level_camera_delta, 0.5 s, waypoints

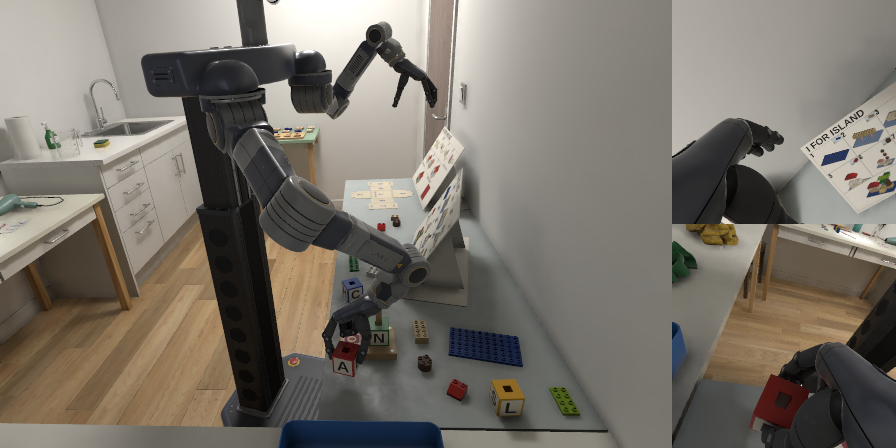R -11 612 650, -13 93 -35, -94 0 34, 42, tips 15 18 125, 23 76 125, 7 76 125, -10 40 58, -21 40 53. L 237 206 1316, 0 100 0, -95 0 30, 96, tips 15 12 123, 21 -106 124, 4 -106 125, -13 -107 122, -28 -104 102. Base. Camera 688, -2 42 91, 100 6 0

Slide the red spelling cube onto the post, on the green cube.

R500496499500500500485t501520496i499491499m499489497r500502498l500501498 L500500500500500500500 B500500500
